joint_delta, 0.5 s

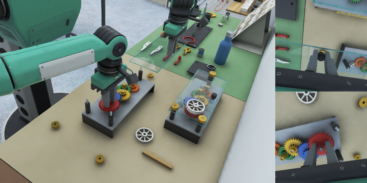R joints 92 40 -92 112 -88 88 -105, 523 -143 98, 0 0 -100, -4 -100 0, 21. L joints 96 41 -89 103 95 -94 62, 578 184 150, 0 0 -100, 0 -100 0, 17. Torso joints 505. Base. Camera 843 -570 605, -35 67 -65, 85 52 9

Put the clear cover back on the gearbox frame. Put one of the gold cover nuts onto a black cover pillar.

R508500506500510508500504 L500500500499501499500484 B500500500
